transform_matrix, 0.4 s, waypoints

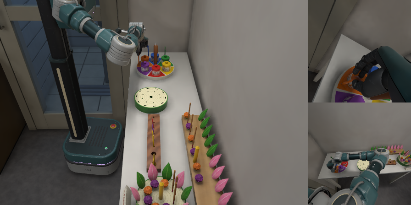R 341 89 115, -1 3 -100, 4 100 3, 9, tips 15 34 124, 24 58 125, 6 58 125, -10 43 57, -22 41 52. Base. Camera 560 -1229 841, -7 76 -64, 99 10 2
matrix: -0.999 0.045 -0.005 0.341 0.045 0.999 0.027 0.089 0.007 0.027 -1.000 0.115; gripper: 0.009; thumb: 0.015 0.034 0.124; index: 0.024 0.058 0.125; middle: 0.006 0.058 0.125; ring: -0.010 0.043 0.057; little: -0.022 0.041 0.052
base: 0.000 0.000 0.000

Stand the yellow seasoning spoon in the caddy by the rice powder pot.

matrix: -0.999 0.044 -0.003 0.341 0.044 0.999 0.031 0.088 0.005 0.030 -1.000 0.115; gripper: 0.028; thumb: 0.015 0.025 0.124; index: 0.024 0.068 0.125; middle: 0.007 0.069 0.125; ring: -0.010 0.039 0.064; little: -0.021 0.040 0.058
base: 0.000 -0.001 -0.001
